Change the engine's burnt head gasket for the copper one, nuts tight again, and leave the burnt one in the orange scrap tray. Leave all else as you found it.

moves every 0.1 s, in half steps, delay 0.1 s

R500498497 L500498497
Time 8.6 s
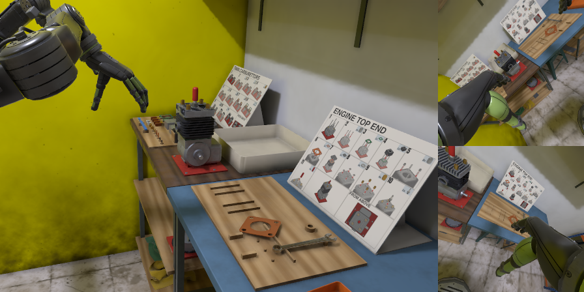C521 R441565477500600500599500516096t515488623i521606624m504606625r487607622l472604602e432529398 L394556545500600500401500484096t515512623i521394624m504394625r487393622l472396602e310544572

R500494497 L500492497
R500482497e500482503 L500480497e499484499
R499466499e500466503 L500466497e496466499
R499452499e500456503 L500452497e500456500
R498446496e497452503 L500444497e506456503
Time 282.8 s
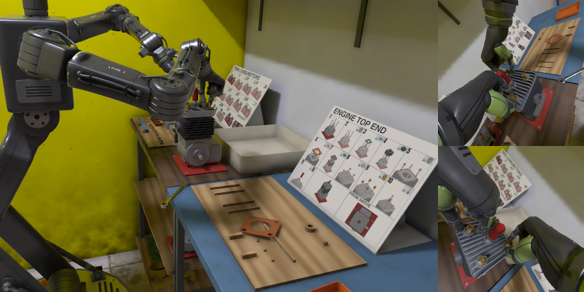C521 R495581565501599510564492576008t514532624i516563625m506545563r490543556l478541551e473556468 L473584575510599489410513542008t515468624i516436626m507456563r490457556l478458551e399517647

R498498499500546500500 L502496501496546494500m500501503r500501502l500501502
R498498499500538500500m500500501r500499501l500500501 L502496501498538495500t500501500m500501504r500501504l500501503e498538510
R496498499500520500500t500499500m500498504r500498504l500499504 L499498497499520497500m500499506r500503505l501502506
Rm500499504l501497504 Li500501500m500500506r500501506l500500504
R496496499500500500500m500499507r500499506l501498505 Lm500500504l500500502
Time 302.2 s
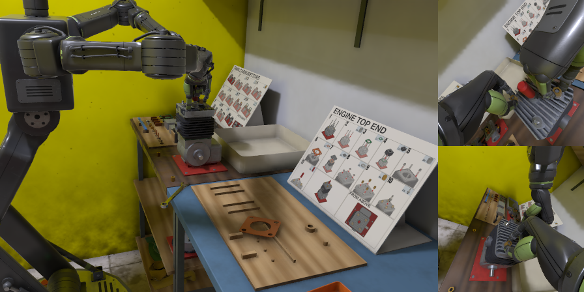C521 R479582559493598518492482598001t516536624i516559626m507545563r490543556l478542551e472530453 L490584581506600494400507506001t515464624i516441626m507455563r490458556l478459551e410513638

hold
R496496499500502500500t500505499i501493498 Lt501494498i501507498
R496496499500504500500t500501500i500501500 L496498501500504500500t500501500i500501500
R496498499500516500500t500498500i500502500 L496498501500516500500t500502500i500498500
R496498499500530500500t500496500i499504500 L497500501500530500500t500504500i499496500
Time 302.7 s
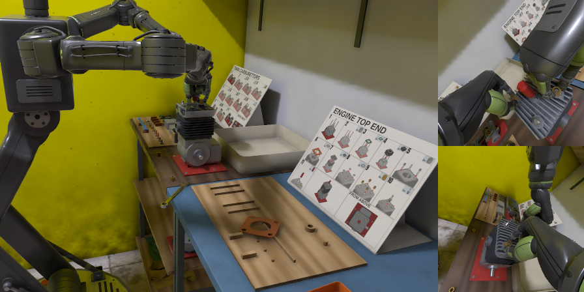C521 R479582558494598518497482598003t515535624i516561626m507545563r490543556l478542551e472529453 L490584581506600494401507512003t515465624i515440626m507455563r490458556l478459551e410513638

R496498501498540499500 L497500501500540500500i500497499e495496502
R496498501496544501500e497460509 L499498502500544500500
R494498500495546502500i500501500e501490509 L500494500500546500500
R496500501495550502500t500499500m500500503r500499502l501498502e507520511 L500498500500550500500m500500502r500501502l500501502e500554517
R497500503494556504500m500499504r500498506l500499503e512540519 L500498500501556498500m500501505r500501506l500501505e503588520
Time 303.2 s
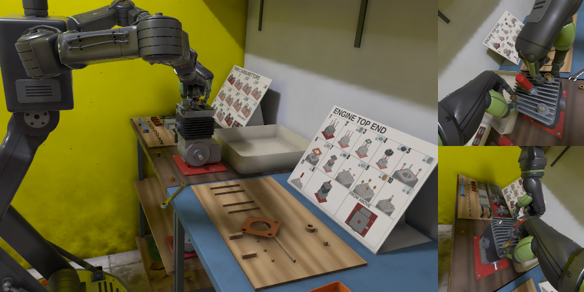C521 R479583558500599515537486592008t515532624i515564626m507544564r490543557l478541552e472523453 L490584581503600492414506551008t515468624i515437625m507455564r490458556l478459551e409518641

R499498504494560504500t500499500l501497503e514536531 L499498502500560500500t501501500m500501504r500500505l500501504e512596509
R499498502494562504500r500499504l501498503 L499498502500562500500m499501507r500500503e519588494
R497496501494560504500i500499499m500500502r500500502l501499503 L498498499498560499500r500500502l501500502
R497496501495550502500r500500502 L496498499499550497500m500500505r500500502
R496498499497526501500m500500502r500500502l500500502 L497498497501528498500m500500502r500500502
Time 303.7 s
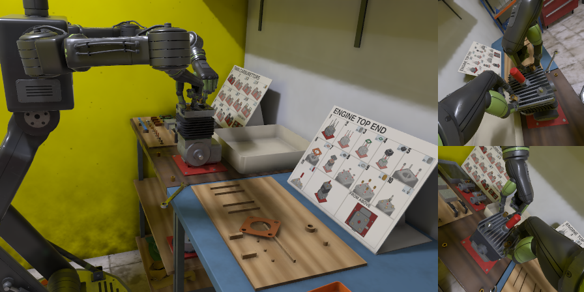C521 R479583559502600509580493560008t515531624i515564625m507543568r490541563l479539557e475527464 L490585582498600491452507587008t515469624i516436625m506457572r490459562l479460557e413537640

Rm500500502r500500502l500500502 Lm500500502r500500502l500500502
Rm500500502r500500502 Lr500500502
Rm500500502l500500502 Lr500500502l500500502
R498498499500502500500t500504500i500496500m499500505 L498498499500504500500t500497500i500504500m500499501r500501502
R498498499500510500500 L500498500500514500500
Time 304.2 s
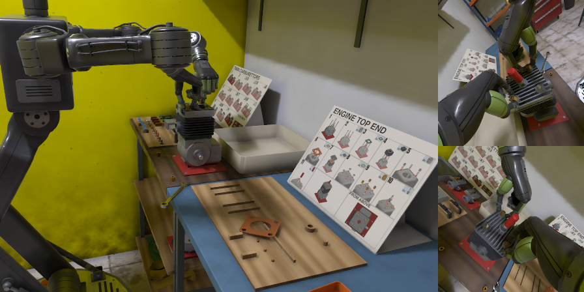C521 R479582558502600509582493557007t515531624i515563625m507543571r490541566l478539559e475527465 L490584581498600492456507590007t515469624i516437625m506457574r490459565l478460559e414537639

R497498501500512500500t500504500i500496500 L500498500500518500500i500504500
Rt500504500i501496500 L498498499500512500500t500497500i500501500l501501500
R498498499500496500500t500500499i500499500 L496498499500496500500i500499500
R498498499501484498500t501505498i501495498m500500499l501500499 L496498499501476498500t500497500
R498498499501472498500t501510497i501491497m500500497r500500497l501500497 L496498499501460498500t500499499i501504499
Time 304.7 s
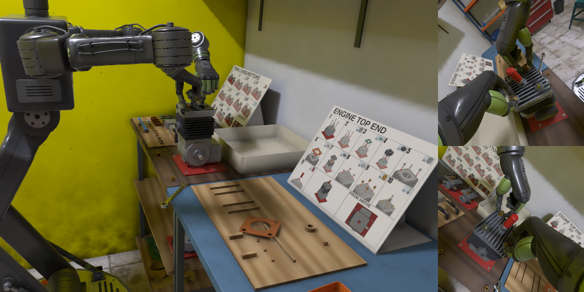C521 R479582559503600509582493557002t515534624i516559625m506543574r490541566l478539559e475527465 L490585582498600492457507590003t515465624i516439625m506456575r490460566l479461559e414538639

R497498497503460497500t501513496i502489496 L496498499500444500500t500494498i501509498m500500497r500499498l500499499
R497498497506454496500m500500497r500500497 L496498499500434500500t501490496i502513496r500500497l501500497e476446519
R499498497506452496500i502489496m500500497r500500497l501501497 L496498501500432500500t502489497m500500497r500500497l501500497
R499498497505454498500m500500497e491498467 L494498500500434500500m500500497r500500497l501500497
R498498499503456497500i502488496m500500497r500500497 L494498500499436502500m500500497r500500497e499474497
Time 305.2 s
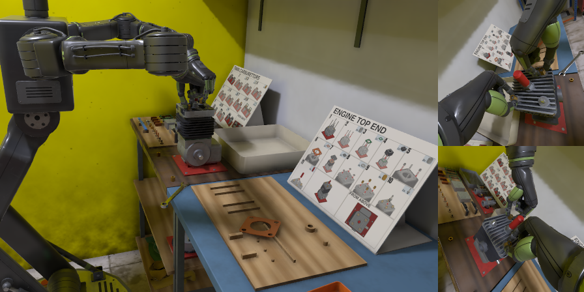C521 R479582558501599514552488585000t515536623i516559625m506544570r490541561l479540555e473529455 L490584581503600493414507551001t515464623i516441625m506456571r490460563l479461556e408524643

R498498499505456498500t501510497m500500497r500501497l500500498 L494498498499438502500m500500497r500500497l500500498e508514496
R498498499505452498500e494490487 L494498498500432500500i502512496m500500497r500500497l500500498e514544497
R499498497505450498500m500500497r500501497l500501498 L496498499501428498500e524546486
R498498499505450498500 L496498499501428498500m500500497r500499497l500499498
R498498499504452499500m500500497r500501498l500501499 L496498499500430500500
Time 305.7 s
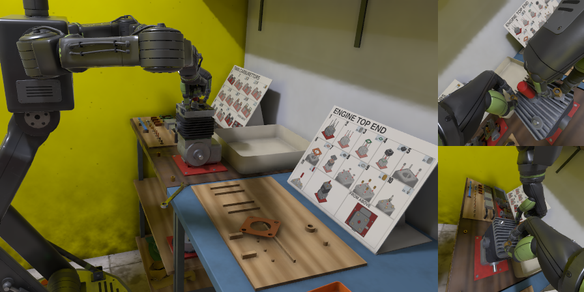C521 R479582558496598518510483598000t515536624i517559625m506544565r490542557l479540552e472528452 L490584581508600496401507491001t515464624i517440625m507456567r490460559l479460553e412531641

R498498499502460501500 L497498497500442500500m500500497l500499498
R497498501500478500500 L498498499500470500500
Rm500501499r500501499l500501499 Li501512496m500499498r500499499l500499499
hold
hold
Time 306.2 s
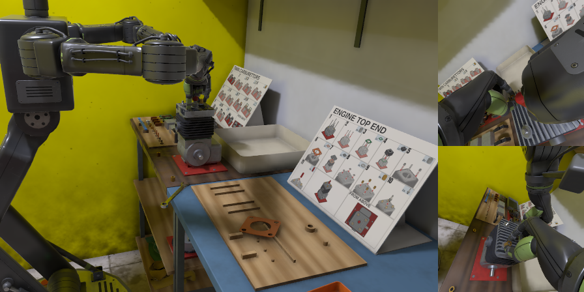C521 R479582559493598517492482598001t515536624i517559625m506545563r490543556l478542551e473533453 L490584581509600497407507465001t515464624i516441625m507455563r490459557l478459551e417531636

Lr499499499
hold
R496498501 L496498501
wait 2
R496498501502502501500t501506498i500492497 Lt501494498i501507498
R496498501502506501500t500501500i500499500 L497498501500506500500t500499500i500501500
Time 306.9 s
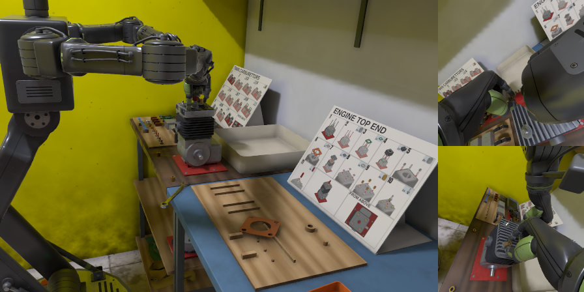C521 R479582559493598518493482598001t515536624i516559625m506545563r490543556l478542551e472533453 L490584581508600497406507465002t515464624i516441625m507455563r490458556l478459551e417531636

R496498501501520498500t500498500i500502500 L497498503500520500500t500502500i500498500
R496498501498534499500t500497500i500503500e496460499 L497498503500534500500t500503500i500497500
R496498501496544501500i500502500e497456503 L497498501500544500500
R495498502496548501500i500501500e500482506 L497498501500550500500
R495498502495552502500m500500502r500499501l500499501e505514508 L497498501500552500500t500501500m500500502r500501502l500501501e477490517
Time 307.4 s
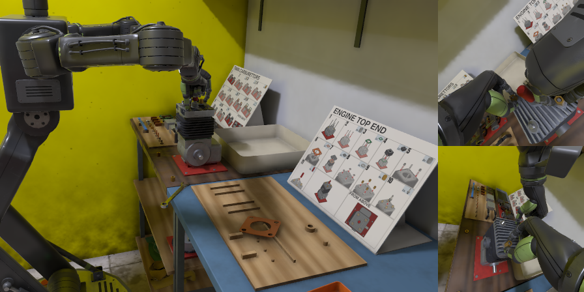C521 R479582559498599517524484596006t515533624i516563626m506545563r490543556l478542551e472526452 L490584581507600495400507498006t515467624i516437626m507455563r490458556l478459551e411531641

R497498501495554502500t500498500r500499502e508532518 L499498502500552500500t500501500m500501503
R497498501493558502500l500499501e512534530 L500496500500556500500m500500502l500500502
R497498501494564504500i499500500m500500502r500499506l501499505 L498498499500562500500m500501502r500500501l501500502
R499496502494568504500m500497505l501499505 L499498502498566499500m500500501r500500501
R497498501494570504500m500498505 L499498502500570500500
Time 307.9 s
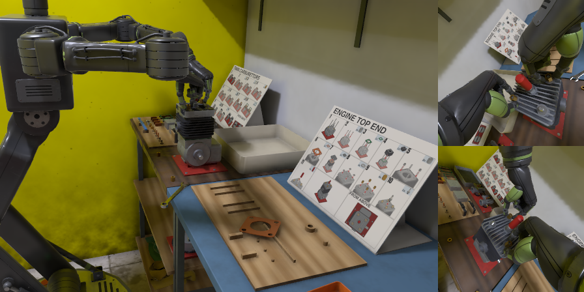C521 R479583558502599511573491568007t515531624i515563626m506544566r490541562l479540555e475532461 L490584582503600492414506551007t515468624i516437626m507456566r490459559l478459553e408532644

R496498501497572503500m500500503r500499503l500500503e512492572 L500498500500572500500m500500501r500500501l500501501e524558481
R496498501499572502500m500500502r500499503 L499498497500574500500m500500502r500500502l500500502e533574469
R496498501500582500500m500500502e504486593 L499498497500584500500t500501501r500501504l500500503e548562449
R496498501497598501500m500499503l500500501e497476612 L501496498500598500500i499500500m500500502r500501505
R498498499497596501500m500500502e485454610 L499498497500596500500t500501500m500500502r500501503
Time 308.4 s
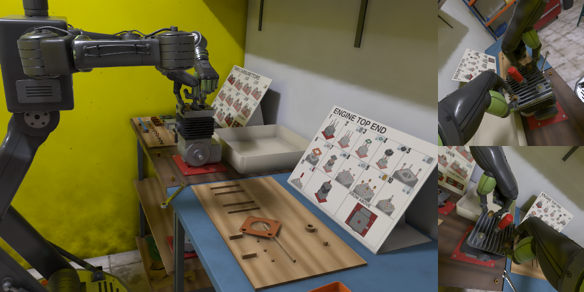C521 R479583559506600506600494498007t515531624i515563626m506542571r490540565l478540558e476528484 L490585582496600492474506596008t515469625i516437626m507456568r490460563l478460556e419545633

R498498499498580499500m500500502e478442590 L499498497501582498500r500500502l500500501
R496496499498554499500m500501502l501499501e481458557 L497498497501554498500m500500502
R496494499500524500500r500500501 Lm499500502r500500501l500500501
R497498497 L496498501502504501500m499500502r500500501
Rm500501501 Lm500500502r500500501l501500501
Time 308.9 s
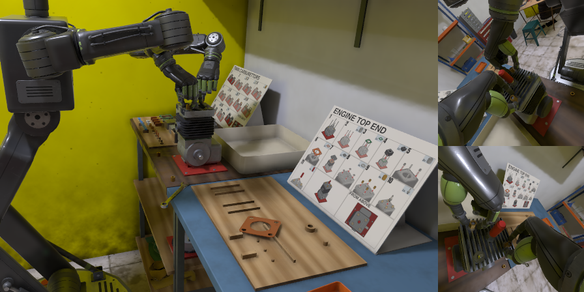C521 R479582559508600503590494457007t515531624i515563626m506543574r490540566l479539560e473520497 L490585582493600494515507599008t515469624i515437626m506456571r490460565l478460558e428543621

L498498499m500500502
Lm500500502
Lm500500502l500501501
R499500497 L499498497
R499500496
hold
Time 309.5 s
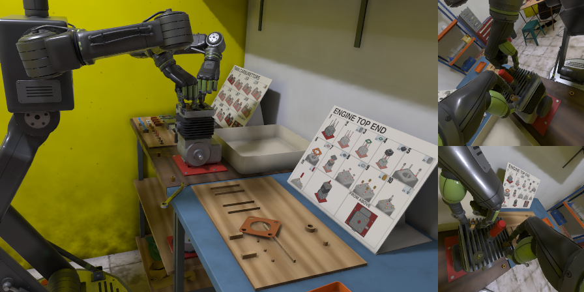C521 R479583558508600502590494458007t515531624i515563626m507544574r490540566l479539560e473520497 L490585582493600494515507599008t515469624i515437626m506456574r490460566l478461559e428543621

hold
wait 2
R498498499500496500500 L496498499500496500500
R498498499500484500500 L496498499500486500500
R499496497500468500500 L498498499501472498500
R499496497500444500500 L496498499501452498500
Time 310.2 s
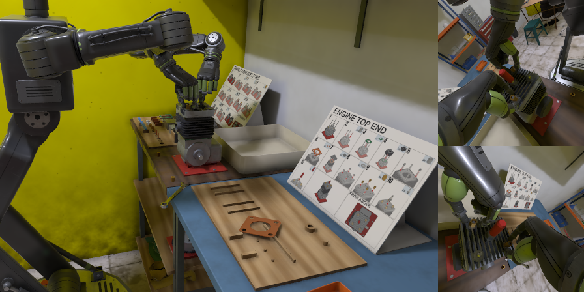C521 R479583559508600503594494466007t515531624i515563626m507544574r490540566l479539560e473519494 L490585582494600494507506600008t515469624i515437626m506456574r490460566l478461559e426544625

R499498497500422500500e509490422 L496498499500434500500
R499498497503412499500 L494498498500426500500
R499498496503414499500 L494498498498426499500
R499498496500426500500e498504418 L496498499498436499500
R501498498500442500500 L496498499498450499500
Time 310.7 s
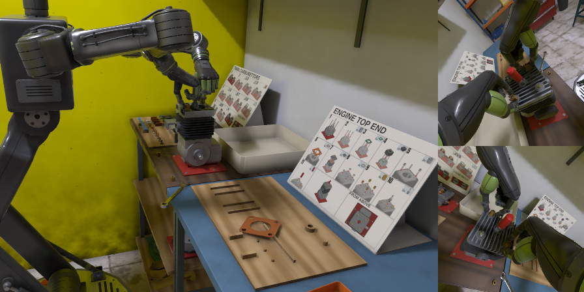C521 R479583558504600507593493537007t515531624i515563626m507544574r490540566l479539560e475519471 L490585582499600492448506585008t515469624i515437626m506456574r490460566l478461559e412545640

R500498500502466501500 L499498497498472499500
L498498499
hold
hold
hold
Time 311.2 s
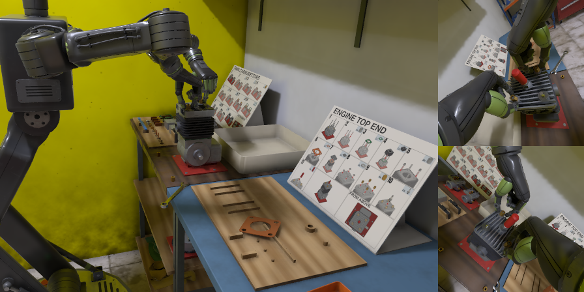C521 R479583558502600509583493556007t515531624i515563626m507544574r490540566l479539560e474519466 L490584582501600491434507575008t515469624i515437626m506456574r490460566l478461559e410544642

hold
hold
R496498499
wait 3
Rt500503501i500495500 Lt500496500i501506500
L498498499502498501500
Rt501504501i501494500 Lt500496500i501506500
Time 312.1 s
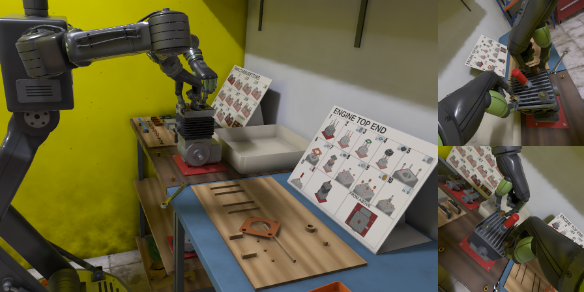C521 R479583558502600509583493556004t515533625i515560626m506544574r490540566l479539560e474519467 L490584582501600492433507574004t515467624i516440626m506456574r490460566l478461559e410544642

R498496499500496500500t500505500i500499500 L496498499500496500500t500496500i500501499
R498498499501482498500t500506499 L496498499500482500500t500496500
R497498497503468497500t500505498i501493498r500500499 L496500499500464500500t501497499i501507498
R497498497504452495500t501509497i502488497m500500497r500500498l500500498e492504459 L496498499500446500500t501493498i502513497m500500497r500499498l501500498
R499498497506440496500t501512495i503483494r500500497l500500497 L496498499500434500500t502489496i503517495r500500497e494506504
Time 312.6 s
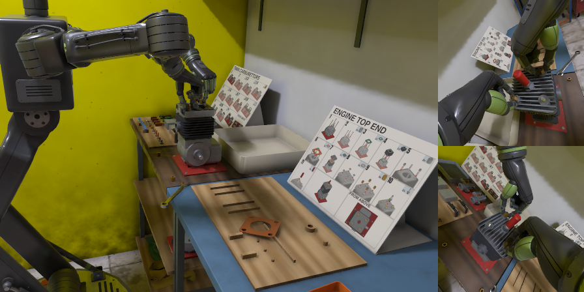C521 R479583558502599511567491573001t515536624i515560626m506544574r491540565l479539559e473520460 L490584582503600492417506555001t515465624i516441626m506456574r490460565l478461559e408542644

R499498497508438496500t501512496m500500497r500500497e488488464 L494498498501430498500m500500497l501499497e502536494
R499498497508446496500m500500497r500500497l501500497 L494498498501436498500m500500497r500500497e510548484
R497498497505452498500m500500497r500500497 L496498499498444499500m500500497r500500497l501500498
R497498497505456498500m500500497r500500497l501501498 L496498499500448500500m500500497r500500497l500500498
R498498499505456498500m500500497r499500497l500500498e503530491 L496498499502450501500m500500497r500500497l500500498
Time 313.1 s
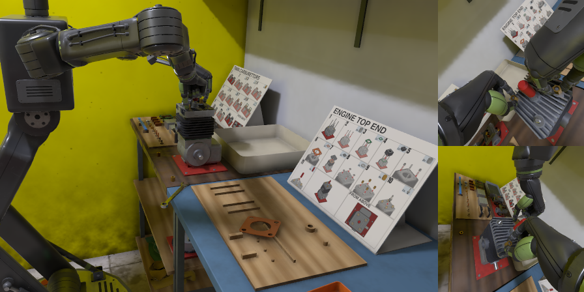C521 R479583558498599517523484596000t515536624i516559626m507544569r491540561l480539555e471517454 L490584582507600495400507501001t515465624i517442626m506456569r490460561l479460555e410549641

R500498500504454499500e510568491 L497498497500446500500
R498498499502452501500m500500497r500501497l500500498 L497498497500446500500i501514495m500500497r500499497l500499498
R498498499502466501500 L496498499500464500500
R496498499503486499500m500500497r500501498l500501498 L496498499500486500500t503488496m500500497l500499498
R496496499501496498500
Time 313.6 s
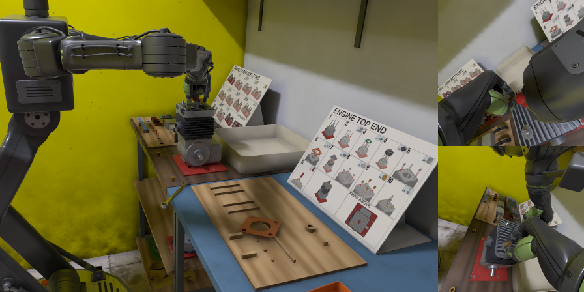C521 R479582559493598518492481598000t515536624i516559626m507544565r491541557l479540552e472530453 L490584581509600498407507465001t514465624i516442626m507456565r490459557l478459552e416549635

Rm500501498r499501499l500501499 Lm500499498r500499499l500499499
hold
Rt501510497i502487496l500501500 Lt502490497i502512496
R496498499500502500500t501504499i501495499 Lt501496499i501505499
R496498499500506500500t500499500i500501500m500499501r500499500l500499500 L498498499500504500500t500501500i500499500m500501501r500501501l500501500
R496498499500518500500t500497500i500502500 L498498499500518500500t500503500i500497500
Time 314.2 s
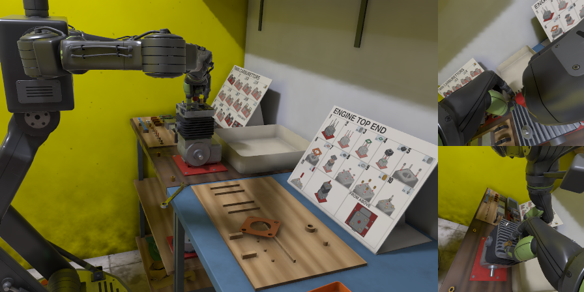C521 R479582558493598518493482598002t515536624i516560626m507545563r490541556l478541551e472529453 L490584581509600498406507465002t515465624i516441626m507455563r490458556l478458551e416549635

R496498499500532500500t500495500i499504499 L497498501500532500500t500505500i499496500
R496498501498540499500 L497498501500540500500
R496498501496544501500e497466508 L497498501500544500500t500501500i499497500m500500501r500500501l501500501
R493498502495546502500t500498500i500501500e502494507 L499498502500546500500i500498499m500500502r500500504l501502503
R495498502495548502500e507522509 L499498502500548500500i500499499m500501507r500501504l501501505e480488520
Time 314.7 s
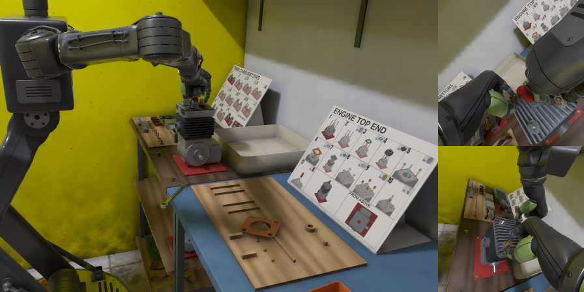C521 R479582558498599517525484596008t515531624i515564626m507544564r490540556l478540551e471521453 L490584581507600496400507499009t515470624i515437626m507456564r490459558l478459552e411549640

R497500501493552502500m500500502r500500503l501500502e512536515 L497500501499552502500t500501500m500500505r500500506l500501503
R500498500492566504500m500499505r500500504 L498498499499564502500t500501500m500500503l500500502
R499496502493578506500r500499503l500501503 L500498500498574499500i500501500m500500502r499499503l500500502
R497496503496582505500m500500505r500500502l500500503 L501498503499580497500r500500502
R497498503497582503500i500499500r500500502l500500503 L499496502501584498500m499500502l500500502
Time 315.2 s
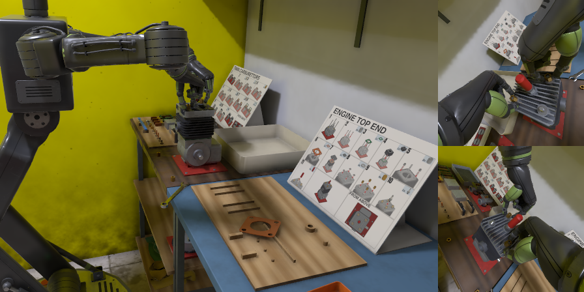C521 R479582558502599510576492565008t514531624i515564626m507543569r490540560l478540554e475526464 L490585582502600492416506555009t515470624i515436625m507457570r490459565l478460557e409548642

R497500501497584501500m499501503r500500502l500500503 L498496499500584500500m499500502l500500502
R496500499497592501500m499500502r500500502e503482603 L499498497500592500500m500500502
R496498499497600501500m500500502r500500502l500500502e492472614 L499500496500600500500m500500502
R496496501498592499500m500500502r500500502e486472603 L499496496500592500500m500500502
R496498501498576499500m500500502r500500502e480468584 L499496497500576500500e562464418
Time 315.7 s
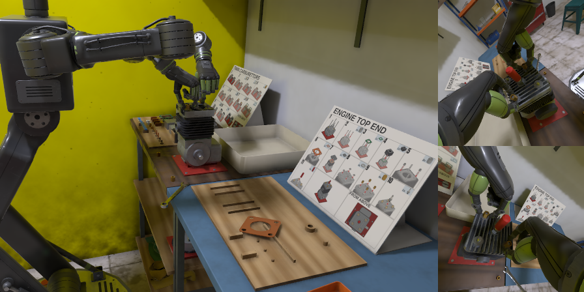C521 R479583559507600505599494485008t514530624i515564626m506543573r490540563l478540558e474522491 L490585582495600493487507599008t515470624i515437625m506457573r491460566l478460559e424548627

R496498499498546499500r500500502 L499496497501546498500
R497498497500518500500l501499501e493490519 L496498499501518498500l501501501
R497498497
hold
Rt500502501i500495500 L498498499502500501500t500497500i500503500
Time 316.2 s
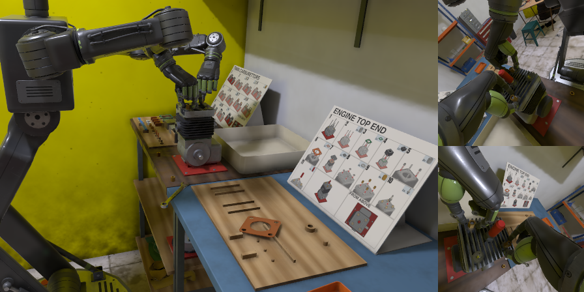C521 R479583558508600503590494457008t514530624i515564626m506543574r490540566l479539559e472518497 L490585582494600494516507598008t515470624i515437625m506457574r491460566l479461560e428544620

R498498499500506500500t500504501i500494500 L499498497502512501500t500496500i500505500
R498498499500514500500t501504500i501494500e495494515 L499498497500526500500t500496500
Rt500506500 L499498497500520500500t500496500i500500499
Rt500506499i500499499e493482506 Lt500496500i500499499
R498498499500486500500t501505498i501494498r500501500 L496498501503488499500t500501500i500502500
